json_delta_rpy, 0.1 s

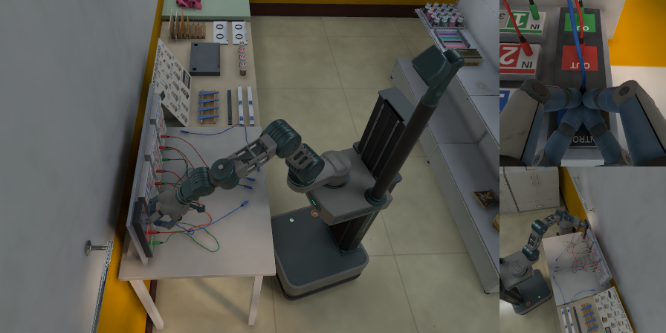R 804 74 1063, 64 -15 -75, 68 56 47, 4, tips 0 -15 155, 13 0 155, 0 8 153, -8 0 153. Base. Camera 753 764 2189, -23 -57 -79, -94 33 4

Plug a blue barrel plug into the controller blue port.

{"arm": {"position": {"x": 2.5, "y": -1.0, "z": -2.6}, "rotation": {"roll": 0.4, "pitch": 3.0, "yaw": 0.5}, "grip": 0.00}}
